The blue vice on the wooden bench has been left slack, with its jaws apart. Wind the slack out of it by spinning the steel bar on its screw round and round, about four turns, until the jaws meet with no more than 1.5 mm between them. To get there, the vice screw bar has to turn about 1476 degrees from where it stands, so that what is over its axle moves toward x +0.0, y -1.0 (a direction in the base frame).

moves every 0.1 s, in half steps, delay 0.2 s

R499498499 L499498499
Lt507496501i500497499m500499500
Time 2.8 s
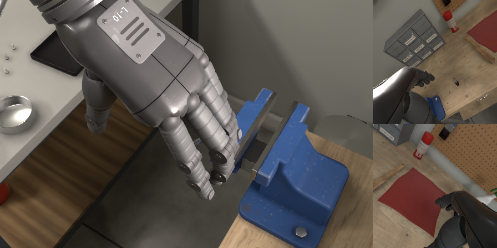C554 R465600193500600500586500449096t515488623i521606624m504606625r487607622l472604602e395573146 L492578300500600500414500552096t515512623i521394624m504394625r487393622l472396602e431579357

Lt537474501i501491496m500491499r500496499
R496498499 L496496499t557443487i503475486m500478495r499487495l497496497
Lt549419466i505470479m500462483r497472485l494491493
Lt509414454i504473478m500465480r496470480l490484486
Lt485441465i503485485m500479484l491484485
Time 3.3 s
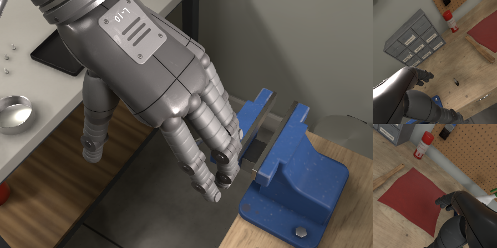C554 R465600193500600500586500449096t515488623i521606624m504606625r487607622l472604602e395573146 L492578300500600500414500552088t554486623i522384620m504383624r487388620l471395602e431579357

Lt479471484i501495495m501492492r498491492l495493493
Lt488491497i501497497m501500499l498498497
Lt494502506i501506506m500529518r500512510l499502501
Lt491511513i502517513m500583514r503557522l502525513
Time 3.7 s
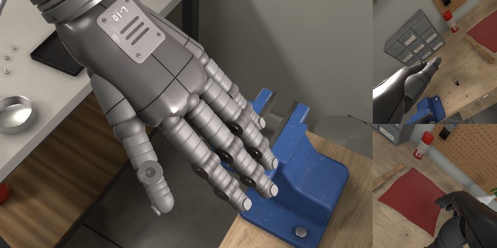C554 R465600193500600500586500449096t515488623i521606624m504606625r487607622l472604602e395573146 L492578300500600500414500552031t563401577i526361602m504349606r483358600l462380590e431579357

Lt484517515i502524517m501605472r506597495l511566504
Lt476515511i502514509m501573442r506586453l516576470
Lt478509505i501508504r502543440l511547450
Li500504502l506512462
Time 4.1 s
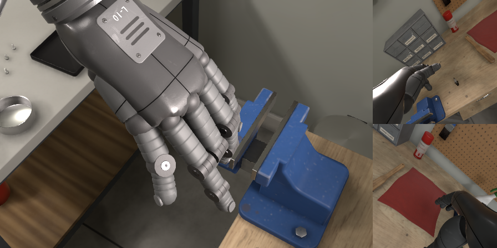C554 R465600193500600500586500449096t515488623i521606624m504606625r487607622l472604602e395573146 L492578300500600500414500552000t555412590i528377615m505436617r488420620l467415606e431579357

Li500507503m500500493r501499488l502499486
Lt502507498m500499495r500499496l501500496
L496510510496498496500t501503499m500498496l501500498
L495526527490498491500t500502500m500499498r500500499
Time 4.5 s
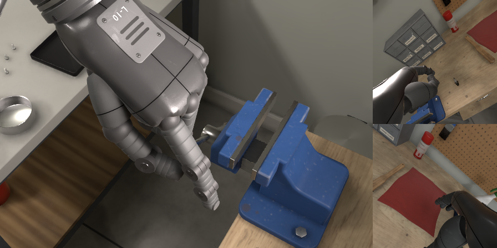C554 R465600193500600500586500449096t515488623i521606624m504606625r487607622l472604602e395573146 L492578300500600500414500552000t532418595i529386620m505461568r490463560l477463556e431579357

L493532532488498487500
R499498501 L494524524491498489500
L492516515494498495500
L494514510496498496500
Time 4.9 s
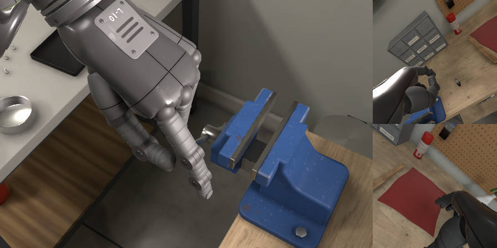C554 R465600193500600500586500449096t515488623i521606624m504606625r487607622l472604602e395573146 L491582304506600494414508550000t533421594i529390621m505460564r490462559l478463555e433591362

L495512512497498495500e544562493
L495514514497500495500e553568485
L497514516494500495500
L495512509494500495500e552560474
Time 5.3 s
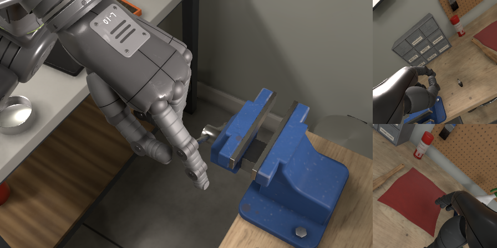C554 R465600193500600500586500449096t515488623i521606624m504606625r487607622l472604602e395573146 L491586307511599490414514549000t533422595i529390621m505460564r490462559l478463555e440604362

Re503500503 L495514509495500493500e533548481
L494520519495498493500e520556486
L489530533490496491500e515578486
L490538539487496488500e505586488
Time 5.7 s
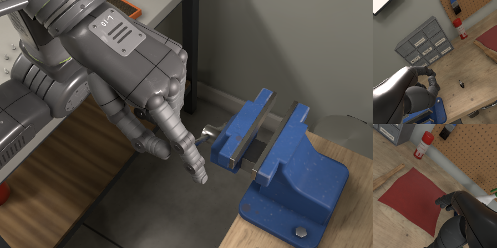C554 R465600193499600500586500449096t515488623i521606624m504606625r487607622l472604602e395573146 L491589310515598485415520548000t533422595i529390621m505460564r490462559l478463555e450616358

L490534539488496487500e490576494
L487542545485496484500e484590488
L484556558479494479500e480616474
L483572568473494476500e467632465
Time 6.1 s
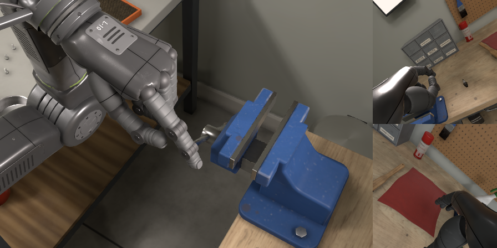C554 R465600193500600500586500449096t515488623i521606624m504606625r487607622l472604602e395573146 L489596317523595477415531543000t533422595i529390621m505460564r490462559l478463555e451633355

L483576570473494476500e445628465
L483576570474494475500e426618466
L484574569473494473500e414608464
L489574567473494473500e414596458
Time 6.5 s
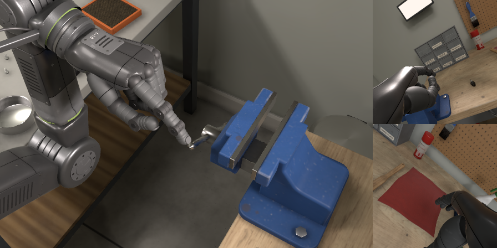C554 R465600193500600500586500449096t515488623i521606624m504606625r487607622l472604602e395573146 L487610330540584462421552532000t533422595i529390621m505460564r490462559l478463555e444658349

L493576566473492473500e437582444
L495576563474492475500e472566432
L499576558474494475500
L505572552474494475500
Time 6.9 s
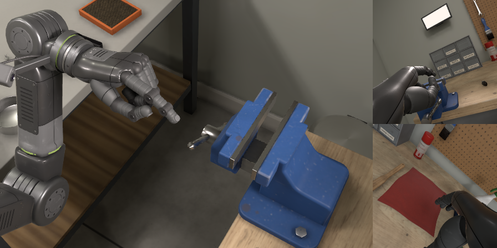C554 R465600193500600500586500449096t515488623i521606624m504606625r487607622l472604602e395573146 L485626344557565450432572516000t533422595i529390621m505460564r490463559l478463555e428679340

L508566545477494477500
L511552533481496483500
L507534522487498488500
L505520512493498493500
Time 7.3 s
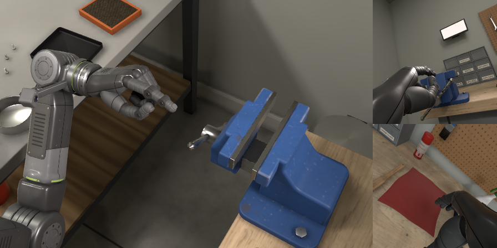C554 R465600193500600500586500449096t515488623i521606624m504606625r487607622l472604602e395573146 L486641355570543443446584498000t533422595i529390621m505460564r490463559l478463555e427688326

L502508504
hold
hold
hold
